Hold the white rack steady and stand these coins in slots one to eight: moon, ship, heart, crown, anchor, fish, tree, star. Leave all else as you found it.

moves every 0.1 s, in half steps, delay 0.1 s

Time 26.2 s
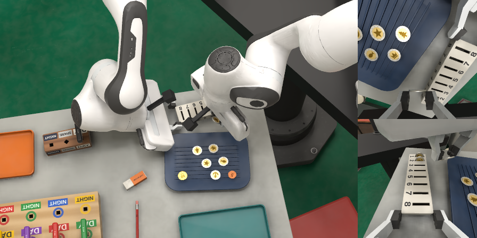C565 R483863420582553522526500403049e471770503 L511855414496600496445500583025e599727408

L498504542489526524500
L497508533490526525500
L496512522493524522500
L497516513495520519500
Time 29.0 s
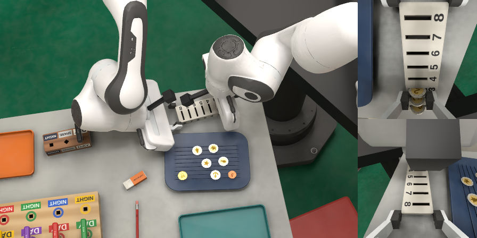C565 R483863420582553522526500403049e471770503 L511862425495600499474500597025e593730405

hold
hold
hold
hold
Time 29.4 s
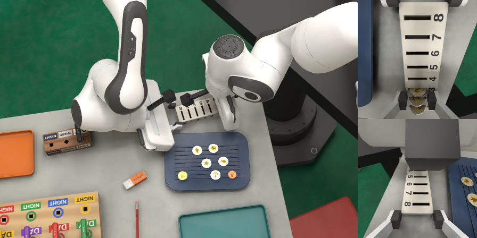C565 R483863420582553522526500403049e471770503 L511862426495600499474500597031e593730405

L515482504502486494500
L528466507505472487500
L532464505505470484500
L528474494506468482500
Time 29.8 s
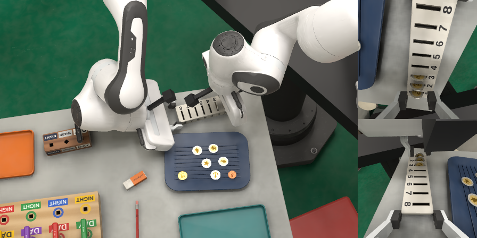C565 R483863420582553522526500403049e471770503 L515857427501600501461500592031e597727409

L517486485508468483500
L502496478510470485500
L495500473511470486500
L495498473511468486500
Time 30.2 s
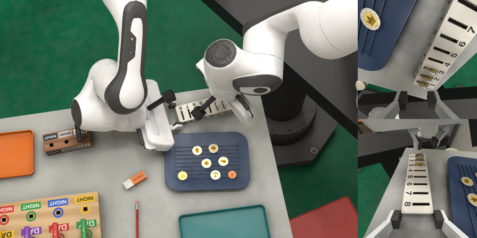C565 R483863420582553522526500403049e471770503 L518854423512599509440500580031e600726410

L495498473511468486500
L495498473513470487500
L495500473513470490500
L495498473513470490500e502516466
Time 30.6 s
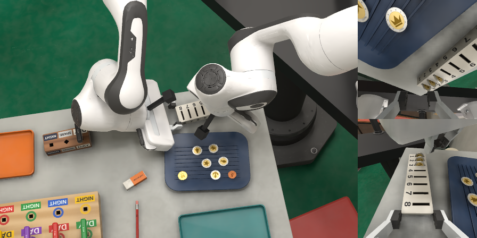C565 R483863420582553522526500403049e471770503 L517854417518596522423500563031e599729403

L495498473513470490500
L494500472515468491500
L494500475515470494500
L495500473515470494500
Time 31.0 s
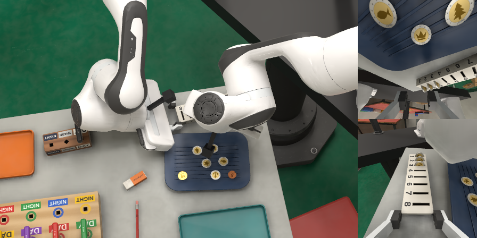C565 R483863420582553522526500403049e471770503 L516854411517592536409500542031e600732396

L495498471515468494500
L494500472517470495500
L495500473518470496500
L494500472517470498500
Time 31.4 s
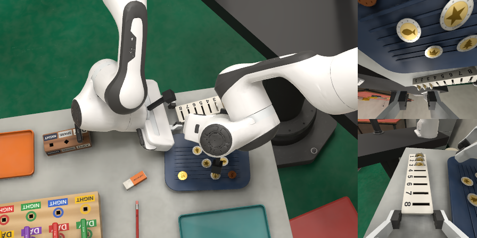C565 R483863420582553522526500403049e471770503 L515854405510586550402500520031e602735391

L485506473517468498500e512524461
L473516476518468499500
L466530476517470501500
L467538484514472501500
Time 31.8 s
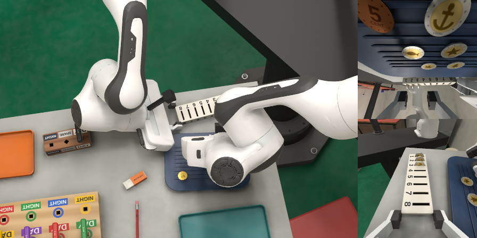C565 R483863420582553522526500403049e471770503 L510856399497578563400500495031e604740382

L478528493509482502500
L491510498
hold
hold
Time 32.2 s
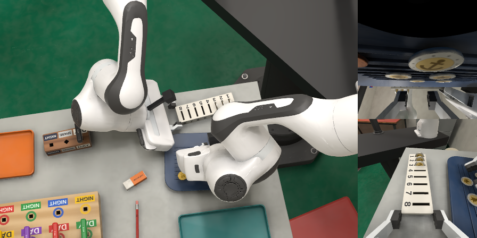C565 R483863420582553522526500403049e471770503 L506861397490574566401500484031e602747376

hold
L500510500
L502520501
L502518501
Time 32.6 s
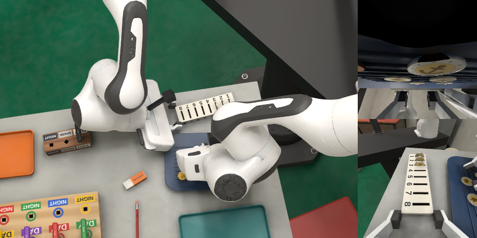C565 R483863420582553522526500403049e471770503 L506862397490574566401500484031e602747376

L500510500
hold
L500502500
hold
L500502500500500500492
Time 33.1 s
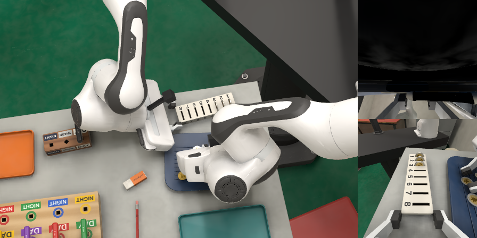C565 R483863420582553522526500403049e471770503 L507864397490574566401500484031e601749375

hold
hold
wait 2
L500502500500500500495
hold
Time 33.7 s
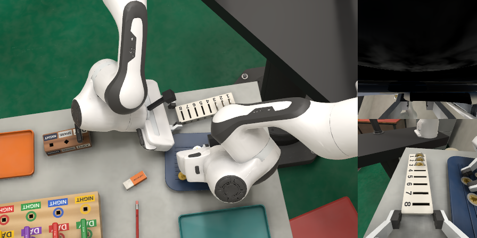C565 R483863420582553522526500403049e471770503 L506864397489574566401500484025e601749375

L500502500500500500495
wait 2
L503484500491504498500
L504466501482508496500
L503456505477516497500
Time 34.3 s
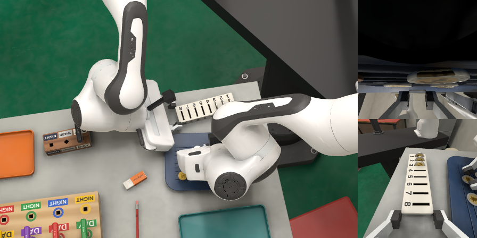C565 R483863420582553522526500403049e471769503 L507862397491577563401500486025e601747377

L507460511474524497500
L509470515476528499500
L509482517477530500500
L511494519476530501500
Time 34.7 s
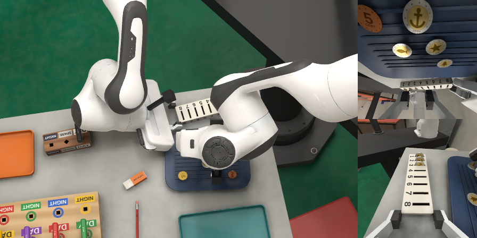C565 R483863420582553522526500403049e471770503 L509854400502588548400500505025e600737389

L511498521476530504500e497480533
L510500520478530506500
L511502519479530504500
L508500522479530507500
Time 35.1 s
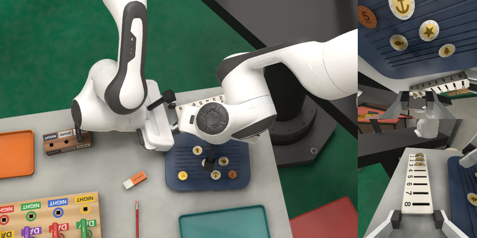C565 R483863420582553522526500403049e471770503 L511854404508595530404500528025e599732397

L508502522481530508500
L506502522481530508500
L500502523480532510500
L497500523482532514500
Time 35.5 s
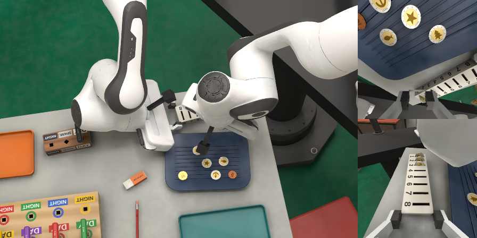C565 R483863420582553522526500403049e471770503 L512854409508599513414500551025e599728404

L496502525485530513500
L493502525485530513500
L489502524483530515500
L489502524485530516500
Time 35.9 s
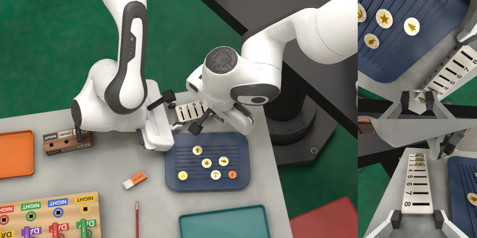C565 R483863420582553522526500403049e471770503 L511854415499600499429500570025e598726411

L487502526488530516500
L486502525488530519500
L486502525488530519500
L486504522490530520500
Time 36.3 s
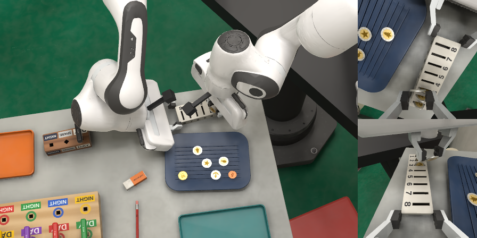C565 R483863420582553522526500403049e471770503 L508855420485598490448500585025e597726414

L486508517492530519500
L490514510492530519500
L492518507492528519500
L498516503497518510500
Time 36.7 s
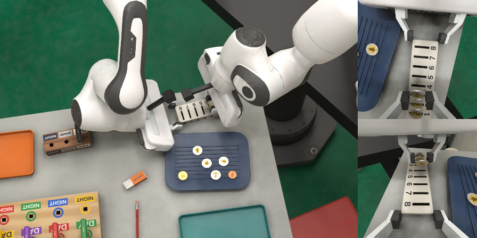C565 R483863420582553522526500403049e471770503 L505857424467594489468500595025e593727415

L500510500500508503500
hold
L501502498
hold
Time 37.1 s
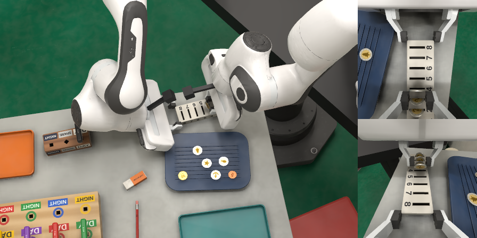C565 R483863420582553522526500403049e471770503 L505858424464593490474500597025e590729413

hold
L499504502
L499508502
L500510500
L503510500
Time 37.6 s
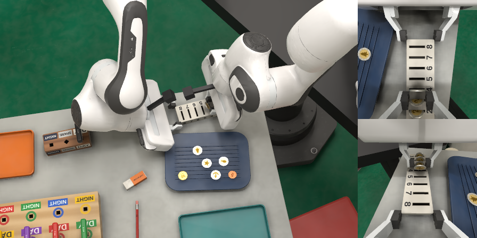C565 R483863420582553522526500403049e471770503 L505860424464593490474500597025e589730413

hold
hold
hold
L502500501502500494500
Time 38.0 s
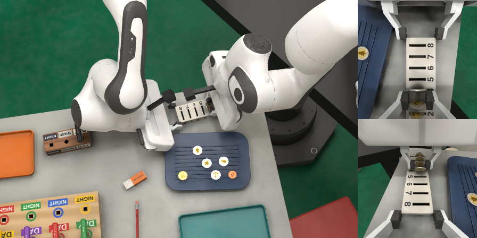C565 R483863420582553522526500403049e471770503 L505861424464593490474500597025e588730412

L504498501503500487500
L507498501505500481500e515496491
L507500501506500477500e515500481
L506504499507498472500e507504478
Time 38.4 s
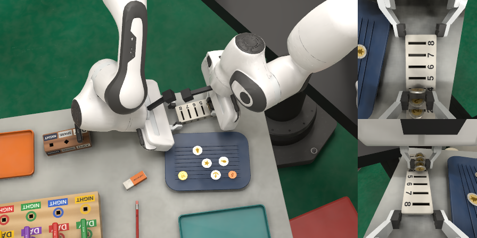C565 R483863420582553522526500403049e471770503 L506861424473596493475500597025e590730411

L502506501507498468500e498510473
L502506501508500473510e496512476
L502504501504500488506
hold
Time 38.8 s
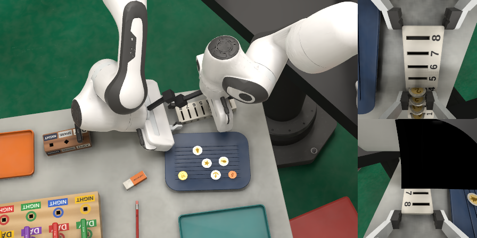C565 R483863420582553522526500403049e471770503 L507862424494600498474500597025e591731406

L500500500500500500500
hold
hold
hold
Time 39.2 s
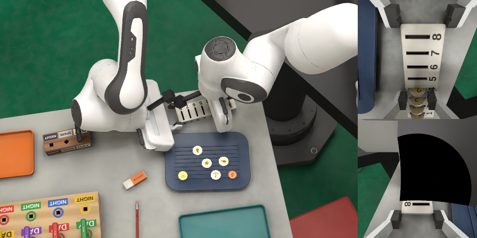C565 R483863420582553522526500403049e471770503 L507862424495600499474500597031e590732405

hold
L513482503503488490500
L527466501506476479500
L534464489509474476500
L532474469511474476500
